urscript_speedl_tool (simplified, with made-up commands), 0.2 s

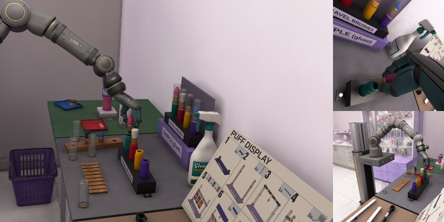R -80 490 1273, 0 100 -2, 91 -1 -41, 14, tips 13 27 104, 18 52 105, 3 54 106. Base. Camera 623, 3 32 95, 100 -9 0

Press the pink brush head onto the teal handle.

speedl(in_tool([0.003, -0.002, 0.013, -0.04, -0.06, 0.00]), a=5)
rq_move(254)
set_thumb([-0.002, -0.005, 0.001])
set_index([0.000, 0.000, 0.000])
set_middle([0.000, 0.000, 0.000])
set_base([0.000, 0.000, 0.00])
